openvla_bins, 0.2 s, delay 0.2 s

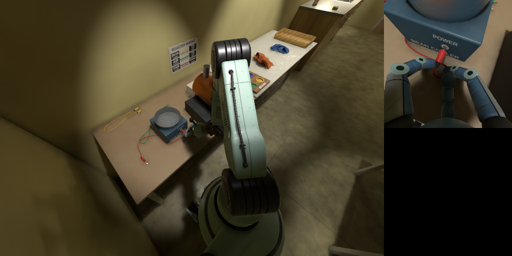R -20 25 873, -64 12 76, 69 -35 63, 23, tips 0 -35 141, -1 -2 140, 18 -10 95. Base. Camera 772, 0 -58 -82

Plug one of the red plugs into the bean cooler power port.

125 130 128 128 128 128 39 128 128 128 128 128 128 128 128 128 128 128 128
